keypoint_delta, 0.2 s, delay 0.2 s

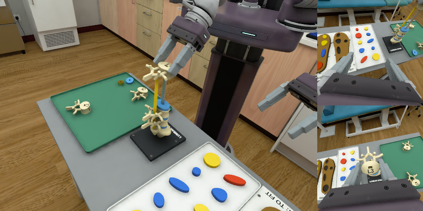R 35 245 467, -53 74 -42, -61 1 79, 50. L 314 315 361, -72 65 -24, -27 5 96, 94. Base. Camera 532, 4 63 77, 100 -6 0

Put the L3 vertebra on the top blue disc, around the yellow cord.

R499561501499500505504500497 L500500500 B500500500
